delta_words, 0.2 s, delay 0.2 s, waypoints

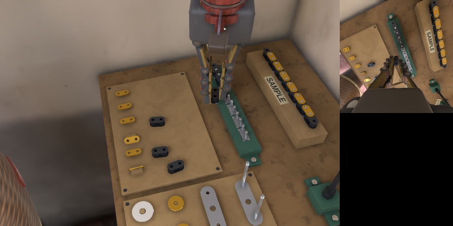R 59 439 425, 0 100 0, 99 0 -12, 14. Base. Camera 1281, -4 76 65, 100 6 0

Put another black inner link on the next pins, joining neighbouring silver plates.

R right 33 down 13 away 16 ccw 19 close 4 B500500500
